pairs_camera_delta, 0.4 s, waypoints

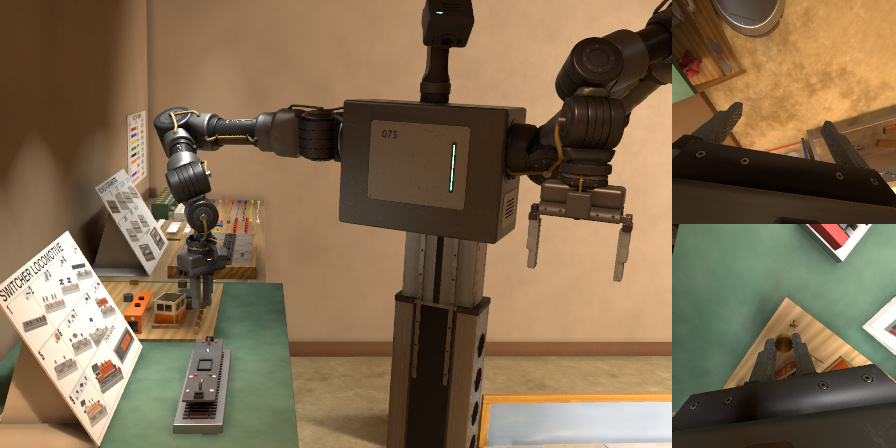R -311 181 1604, -4 98 21, -58 15 -80, 23. L 350 61 1015, -4 98 21, 89 13 -44, 110. Base. Camera 605, 4 -98 -21

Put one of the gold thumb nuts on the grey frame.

R: position x=+23 y=+21 z=-147 rotation rx=+0.7 ry=-21.9 rz=-4.4 grip=-11 | L: position x=+0 y=+0 z=+0 rotation rx=+0.0 ry=+0.0 rz=+0.0 | base forward=+0 left=+0 turn_left=+0.0
